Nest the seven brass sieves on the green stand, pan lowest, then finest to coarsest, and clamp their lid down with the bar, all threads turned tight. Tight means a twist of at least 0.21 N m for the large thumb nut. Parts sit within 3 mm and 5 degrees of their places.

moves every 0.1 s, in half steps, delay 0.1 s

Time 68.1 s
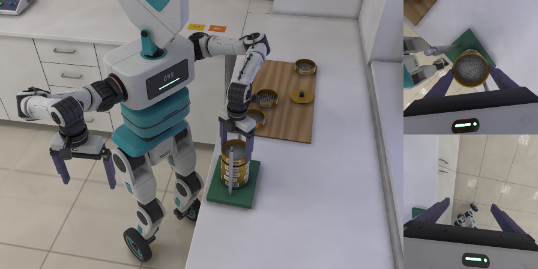C543 R414729450500600500401500515128e367694499 L523773522500600500572500430104e545706594

L500510500
L500506500
hold
hold
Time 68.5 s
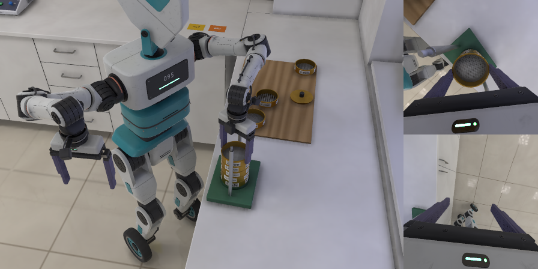C543 R414729450500600500401500515128e367694499 L523774522500600500572500430104e545706594

L498500501503500501514
hold
L500502500500500500500
hold
hold
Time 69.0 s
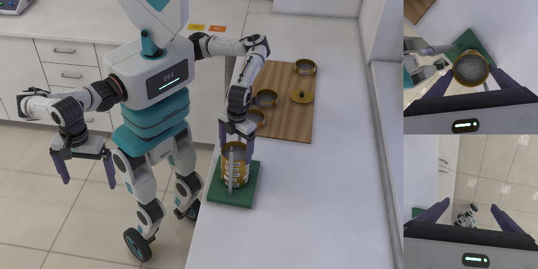C543 R414729450500600500401500515128e367694499 L523774522500600500572500430118e545707594

hold
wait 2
L500478500e494484502
L496456506e492472507
L481446532
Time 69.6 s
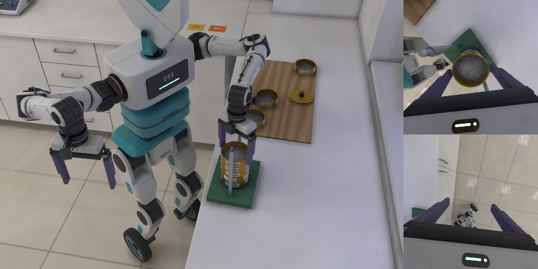C543 R414729450500600500401500515128e367694499 L523769523500600500572500430118e544704595

L463448561
L449466587
L439488602e525472561
L437500609e520474561
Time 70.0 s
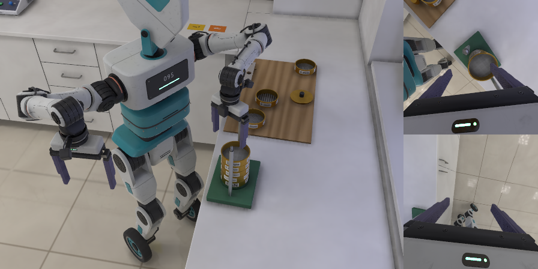C543 R414728450500600500401500515128e367694499 L514762537500600499572499431118e548697606

L446506611e520484561
L478518611503502501500e530502570
L518530604503506501500e540520584
L562540579503510503500e545538591
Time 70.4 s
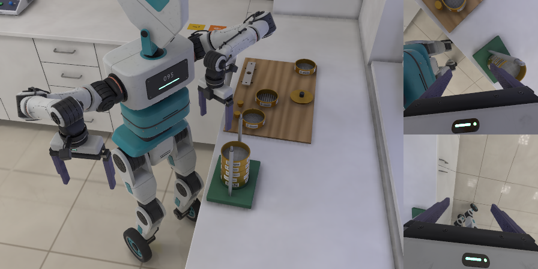C543 R413729450500600500401500515128e367694499 L507764561501600499571499430118e555696623

L595548553503512503503e540552588
L608552540503512501500
L608552540502512499504
L602552553501512497500
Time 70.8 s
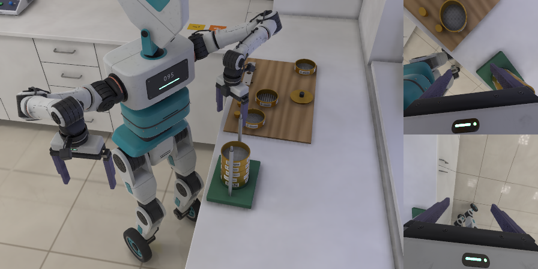C543 R414729450500600500401500515128e367694499 L527775573499600500565500424118e563709642

L590552567501512497505
L569550587501512497500e492546608
L547548603499512498500e476544618
L528546609500512500500
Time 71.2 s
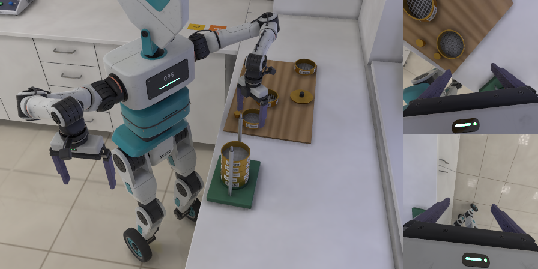C543 R414729450500600500401500515128e367694499 L545786589500600500557500418123e561720667

L516546604502512499500
L507546571
L501540535
L502522512
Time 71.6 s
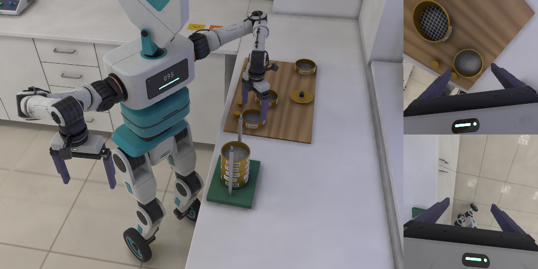C543 R414728450500600500401500515128e367694499 L548797609500600500552500414123e553729684

L501506504
L500500500
hold
L500502500
L502516499
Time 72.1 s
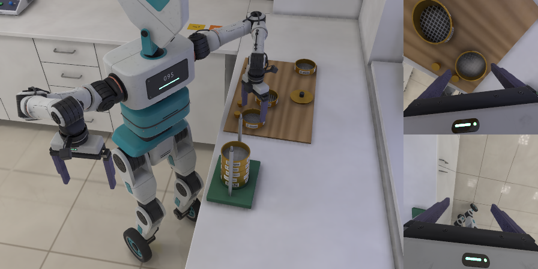C543 R414729450500600500401500515128e367694499 L548798609500600500552500414123e553729684

L502532499
L502538499
L502534499
L502520499
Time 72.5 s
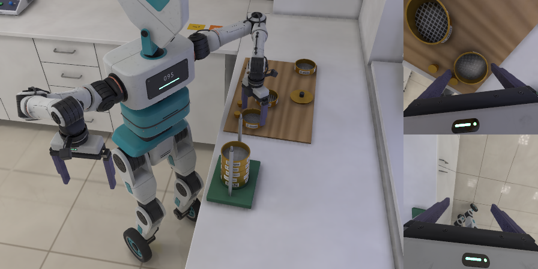C543 R414728450500600500401500515128e367694499 L548805609500600501552501414123e553730683

L500506500
hold
L500500500500500500470
hold
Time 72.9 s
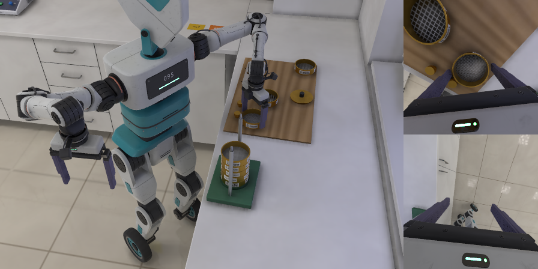C543 R414728450500600500401500515128e367694499 L548806609500600500552500414123e553730683

hold
hold
hold
hold
